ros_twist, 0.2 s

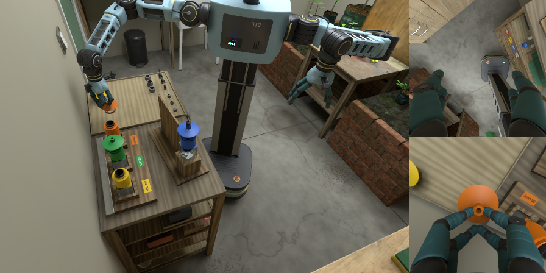R 362 -575 967, 0 -1 -100, 47 88 0, 11, tips 18 -12 130, 19 15 130, -19 5 130, -19 -5 130. L 341 277 1153, 0 0 -100, 0 -100 0, 112, tips 19 66 131, 19 -66 131, -19 -66 131, -19 66 131. Base. Camera 1124 4 1708, -67 -9 -74, -19 98 5

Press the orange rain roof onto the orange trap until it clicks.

right_twist: {linear: {x: 0.147, y: 0.112, z: 0.137}, angular: {x: 0.00, y: 0.00, z: 0.00}}
right_gripper: {position: 0.000}
right_thumb: {thumb_x: 0.000, thumb_y: 0.017, thumb_z: -0.011}
right_index: {index_x: 0.000, index_y: -0.026, index_z: -0.021}
right_middle: {middle_x: 0.000, middle_y: -0.026, middle_z: -0.026}
right_ring: {ring_x: 0.000, ring_y: 0.026, ring_z: -0.025}
left_twist: {linear: {x: 0.000, y: 0.000, z: 0.000}, angular: {x: 0.00, y: 0.00, z: 0.00}}
left_gripper: {position: 0.112}
left_thumb: {thumb_x: 0.000, thumb_y: 0.000, thumb_z: 0.000}
left_index: {index_x: 0.000, index_y: 0.000, index_z: 0.000}
left_middle: {middle_x: 0.000, middle_y: 0.000, middle_z: 0.000}
left_ring: {ring_x: 0.000, ring_y: 0.000, ring_z: 0.000}
cmd_vel: {linear: {x: 0.000, y: 0.000}, angular: {z: 0.00}}
